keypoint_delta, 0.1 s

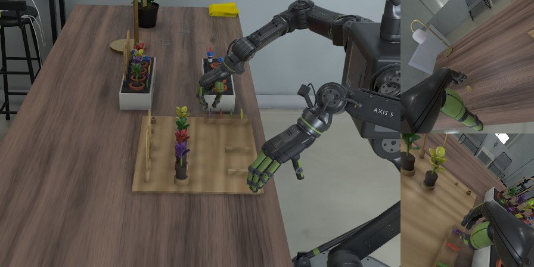R 61 930 1872, 0 100 1, -100 0 0, 13, tips 15 33 124, 24 60 125, 6 61 125, -10 40 66, -21 39 60. L 192 750 1144, 0 100 0, 96 0 28, 96, tips 15 12 123, 21 -106 124, 4 -106 125, -13 -107 122, -28 -104 102. Base. Camera 1008, 1 49 87, 100 -3 0

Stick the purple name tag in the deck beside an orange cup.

R500501501496499499505499499t500501501i500500500m500500500r500500500l501500500 L500500500 B500500500
